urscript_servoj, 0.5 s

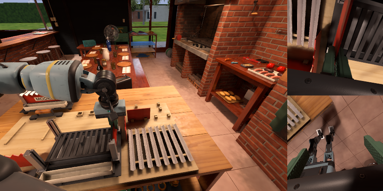R joints -12 137 43 113 -46 83 -133, 350 -253 334, 0 0 -100, 0 -100 0, 110. L joints 120 52 -113 116 -82 79 87, 401 247 129, 1 0 -100, -43 90 0, 5. Torso joints 512. Base. Head 17 34. Camera 104 26 525, 79 24 -57, 29 -96 0
servoj([-0.2148, 2.3954, 0.7461, 1.9722, -0.7986, 1.4519, -2.3249]) # right
rq_move(0) # right
servoj([2.0883, 0.9008, -1.9766, 2.0265, -1.4276, 1.3707, 1.5159]) # left
rq_move(243) # left
set_torso([0.512])
set_base([0.000, 0.000, 0.0000])
set_head([0.2944, 0.6005])

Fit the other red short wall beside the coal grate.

servoj([2.1074, 0.9031, -1.9611, 2.0250, -1.4047, 1.3943, 1.5117]) # left
rq_move(221) # left
